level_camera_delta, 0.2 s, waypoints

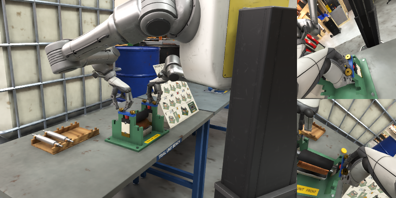R 39 359 1296, 2 100 0, -70 1 71, 25, tips 15 29 134, 26 71 135, 6 69 134, -11 46 61. L -125 358 1166, -2 100 -1, -97 -1 22, 24, tips 15 -30 133, 26 -71 136, 7 -70 134, -11 -46 61. Base. Camera 539, 1 26 97, 100 -2 0

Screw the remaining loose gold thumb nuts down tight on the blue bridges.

R501499500499437501499t500501500m500500500r500500501 L500500500502437499501t500500500i500500499m500500500r500501502 B500500500
